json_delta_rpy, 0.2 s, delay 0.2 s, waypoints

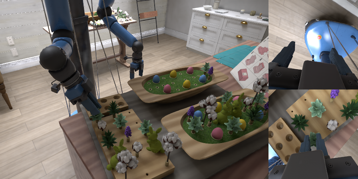R 426 -370 906, 42 27 -87, 54 -84 0, 18. L 198 220 682, 0 0 -100, 0 -100 0, 94. Base. Camera 826 -700 1339, -47 68 -57, 81 59 2

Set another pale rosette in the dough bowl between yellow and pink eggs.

{"right": {"position": {"x": 0.2, "y": -0.1, "z": 4.1}, "grip": 0.16}, "left": {"position": {"x": 0.2, "y": 0.1, "z": 0.1}, "rotation": {"roll": 0.0, "pitch": -0.6, "yaw": 0.0}}, "base": {"forward": 0.3, "left": 0.1, "turn_left": 0.0}}
